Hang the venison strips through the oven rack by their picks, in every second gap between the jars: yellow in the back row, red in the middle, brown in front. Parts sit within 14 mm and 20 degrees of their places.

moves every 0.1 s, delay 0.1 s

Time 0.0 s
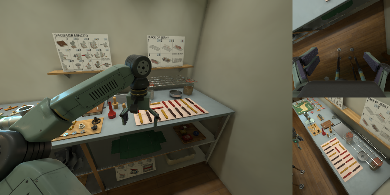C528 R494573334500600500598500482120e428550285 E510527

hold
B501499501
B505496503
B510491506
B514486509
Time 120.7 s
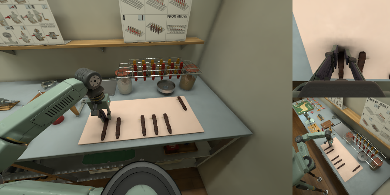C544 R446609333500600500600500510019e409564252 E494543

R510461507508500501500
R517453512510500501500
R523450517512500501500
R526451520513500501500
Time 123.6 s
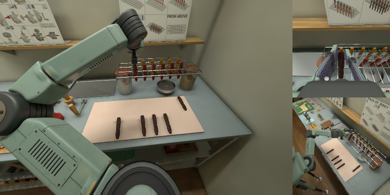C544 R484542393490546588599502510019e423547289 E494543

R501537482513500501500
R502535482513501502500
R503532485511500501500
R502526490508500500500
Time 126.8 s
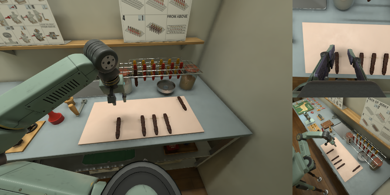C544 R466586338498597524599499512037e411555260 E494543

R489546490483499498500e499506505
R494535494488499499500e499509509
R497521497493499500500
R499508499
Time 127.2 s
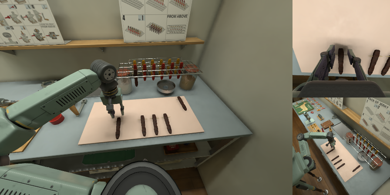C544 R462604334500600501599500514037e411556260 E494543

hold
hold
hold
hold
R500507500500501500500
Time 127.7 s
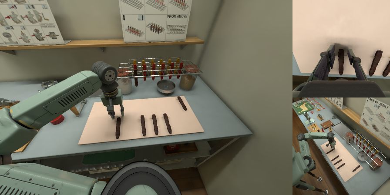C544 R462605334500600500599500514037e411557261 E494543

R500514500
R501513500
R500509500
hold
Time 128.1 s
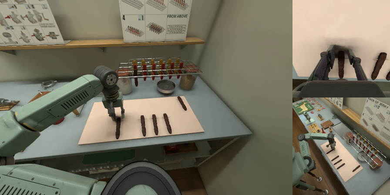C544 R462609334500600500599500513037e410559261 E494543

R500501500
hold
hold
R500500500500500500473
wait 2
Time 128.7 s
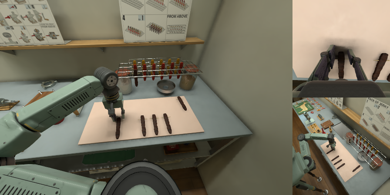C544 R462610334500600500599500513036e410560261 E494543

hold
hold
hold
R501493500501500500500
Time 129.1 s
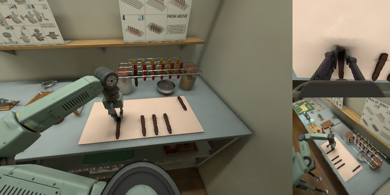C544 R462610334500600500599500513020e410560261 E494543

R502481501503500500500
R507468504506500501500
R513456510510500501500
R519451515512501501500
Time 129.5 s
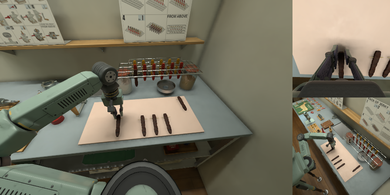C544 R464602335499600505599500513019e411557261 E494543

R524450519512501501500
R527452522513501502500
R529455524514500502500
R529456526514500501500
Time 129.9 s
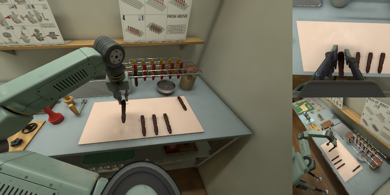C544 R473581343497597523599500512019e415546266 E494543

R529457528514501501500e515485528
R530457531514501501500e516488532
R529459533514501502500e518489533
R526461535514501502500e519492534
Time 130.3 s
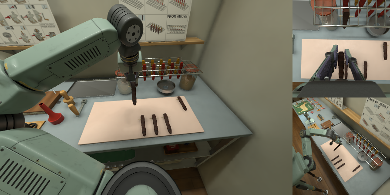C544 R486562355496590542599499511019e422538277 E494543

R524463539514500501500e521492532
R520468541513500501500e521498534
R516474541511500502500e520500531
R512482537509500501500e516501524
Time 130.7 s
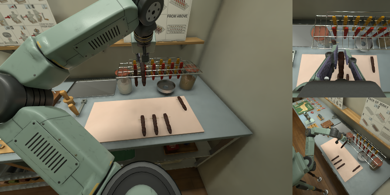C544 R497545371494581559599500511019e431535292 E494543

R507489528507500501500e511507520
R502494518e506510516
R500499508
R500500502501500500500
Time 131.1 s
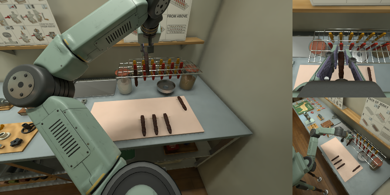C544 R501539383493575566599500510019e437536302 E494543

hold
hold
hold
R499500506506500501500
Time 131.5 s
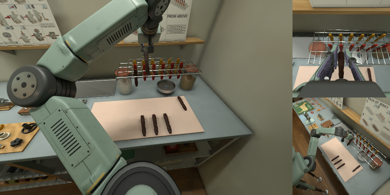C544 R501539384493574567599500510019e437537302 E494543

R498499514512500501500
R498499518516500501500
R498500518518500502500
R498505517519500503500
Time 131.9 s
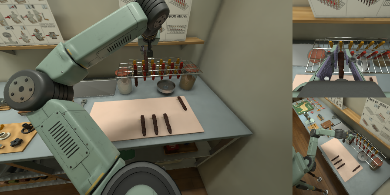C544 R500539390492561579599500511019e435539301 E494543

R498511512519501502500e486521496
R500523500517501502500
R501533488514500501500
R502536483513500501500
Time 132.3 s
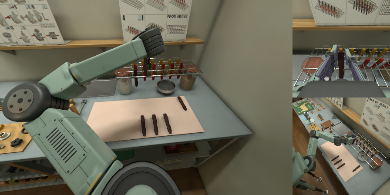C544 R500547393490537592599500510019e429547298 E494543

R502535482512500501500
R502532485510500501500e490524496
R501525490508500501500
R501518494505500501500
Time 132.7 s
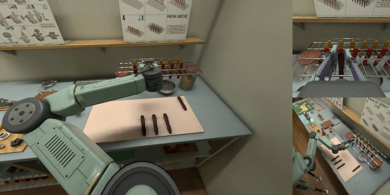C544 R501561386490521597599500510019e423557295 E494543

R501512497
R500506499
hold
hold
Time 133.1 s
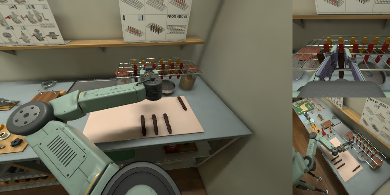C544 R501566384490518598599500510019e422561295 E494543

hold
R500500500500500500519
hold
hold
hold
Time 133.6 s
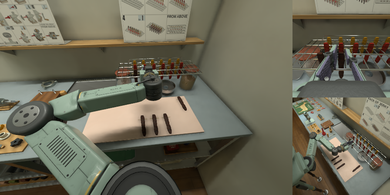C544 R501566384490518598599500510026e422561295 E494543

hold
hold
R500496494498500500500
R501490482493500499500
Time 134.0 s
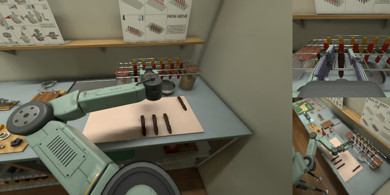C544 R501566384490518598599500510038e422561295 E494543

R502486471486500498500
R501488464481499498500e501480492
R501492461477500497500
R499498464476500497500
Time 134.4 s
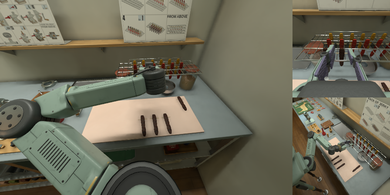C544 R501561373490536593599500511038e422554291 E494543

R498504466475500497500
R497510469475499497500
R496515472475499497500
R496521472475500498500e500494496
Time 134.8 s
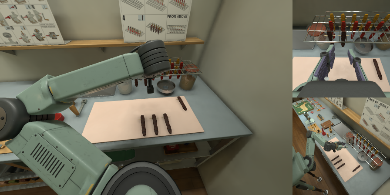C544 R500562358493566575599499511038e422549289 E494543

R495527474475500497500e499493492
R494531477475499497500e498501497
R494538479475500497500e497509501
R494545481475500497500e497504496
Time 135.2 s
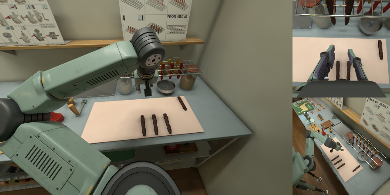C544 R498573346495589545599499512038e421548287 E494543

R494550483477499498500e497506498
R495551487479499498500e497517506
R497547491482500498500e497521509
R498536495488500498500
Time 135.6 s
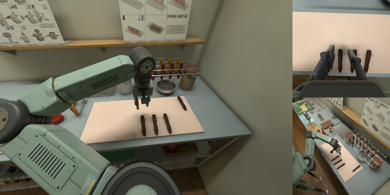C544 R496594339499599512599500512038e420553288 E494543

R499521497494500499500
R500508499498500500500
hold
hold
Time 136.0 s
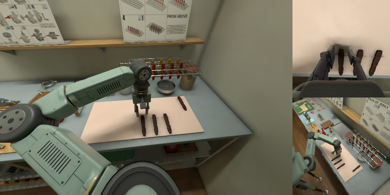C544 R495605338500600500599500512038e420558290 E494543

R500499500500500500500
hold
hold
R499507499
R499514499
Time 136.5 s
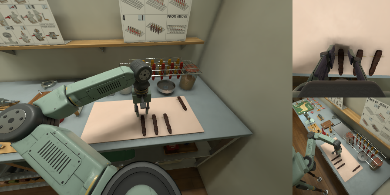C544 R495605338500600500599500512038e420558290 E494543

R500513500
R500510500
hold
hold
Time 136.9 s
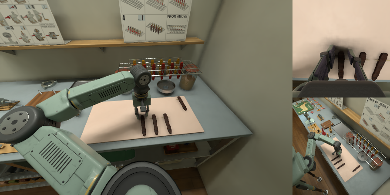C544 R495610337500600500599500512038e419561290 E494543

hold
R500500500500501500473
hold
hold
hold
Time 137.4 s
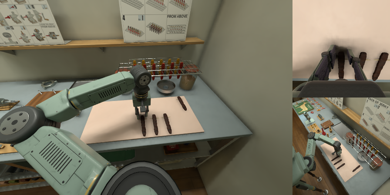C544 R495610337500600500599500511030e419561290 E494543

hold
hold
hold
hold
